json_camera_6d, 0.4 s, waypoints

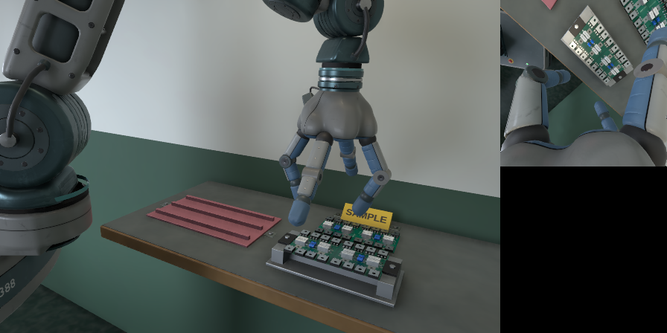R 119 47 521, -3 96 27, 86 16 -48, 70, tips 0 -45 157, 124 0 138, 0 44 157, -124 0 138. Base. Camera 341, 3 -96 -27
{"arm": {"position": [0.119, 0.047, 0.521], "rotation": [0.508, -0.219, 0.833, 0.861, 0.157, -0.483], "gripper": 0.070, "thumb": [0.000, -0.045, 0.157], "index": [0.124, 0.000, 0.138], "middle": [0.000, 0.044, 0.157], "ring": [-0.124, 0.000, 0.138]}, "base": [0.000, 0.000, 0.000]}

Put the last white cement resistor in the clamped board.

{"done": true}
